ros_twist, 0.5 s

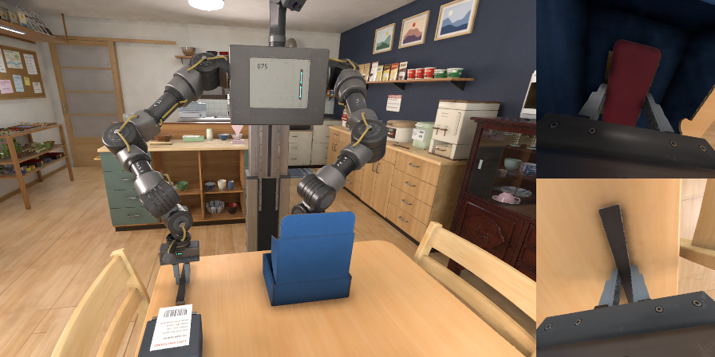R 411 -336 726, 0 1 -100, 8 -100 -1, 17. L 460 34 746, 0 0 -100, -100 -3 0, 57. Base. Camera 1139 -186 1290, -94 14 -31, 14 99 2

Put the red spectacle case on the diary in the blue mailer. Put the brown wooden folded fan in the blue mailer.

right_twist: {linear: {x: 0.000, y: 0.000, z: 0.000}, angular: {x: 0.00, y: 0.00, z: 0.00}}
right_gripper: {position: 0.001}
left_twist: {linear: {x: 0.000, y: 0.001, z: -0.006}, angular: {x: 0.00, y: 0.01, z: 0.00}}
left_gripper: {position: 0.068}
cmd_vel: {linear: {x: 0.000, y: 0.000}, angular: {z: 0.000}}
